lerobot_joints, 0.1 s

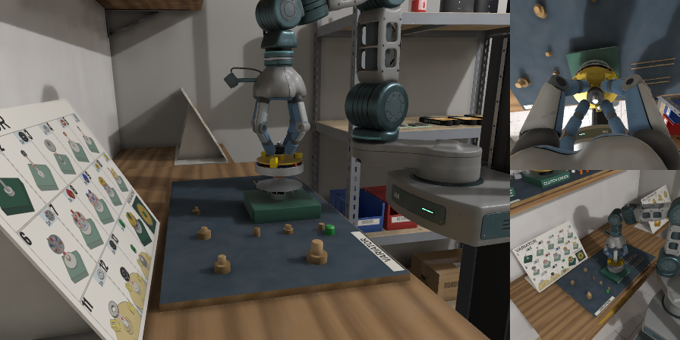R joints 41 -59 -6 117 0 69 163, 461 -23 1017, 0 0 -100, -83 -56 0, 35, tips 0 -26 158, 27 0 157, 0 28 158, -27 0 157. Torso joints 572. Base. Camera 693 725 1154, -23 -94 -24, -97 24 -2
{"j1.pos": 41.0, "j2.pos": -58.5, "j3.pos": -6.1, "j4.pos": 117.3, "j5.pos": 0.4, "j6.pos": 68.6, "j7.pos": 162.9, "grip.pos": 22, "thumb_x.pos": 0.0, "thumb_y.pos": -26.3, "thumb_z.pos": 157.6, "index_x.pos": 27.0, "index_y.pos": 0.0, "index_z.pos": 157.3, "middle_x.pos": 0.0, "middle_y.pos": 27.8, "middle_z.pos": 157.5, "ring_x.pos": -26.9, "ring_y.pos": 0.0, "ring_z.pos": 157.1, "t1.pos": 572.3, "forward.pos": 0.0, "left.pos": 0.0, "turn_left.pos": 0.0}

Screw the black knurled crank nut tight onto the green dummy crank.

{"j1.pos": 41.1, "j2.pos": -58.6, "j3.pos": -6.3, "j4.pos": 117.3, "j5.pos": 0.4, "j6.pos": 68.8, "j7.pos": 162.7, "grip.pos": 23, "thumb_x.pos": 0.0, "thumb_y.pos": -28.6, "thumb_z.pos": 157.6, "index_x.pos": 28.3, "index_y.pos": 0.0, "index_z.pos": 157.3, "middle_x.pos": 0.0, "middle_y.pos": 28.1, "middle_z.pos": 157.5, "ring_x.pos": -27.3, "ring_y.pos": 0.0, "ring_z.pos": 157.1, "t1.pos": 572.3, "forward.pos": 0.0, "left.pos": 0.0, "turn_left.pos": 0.0}
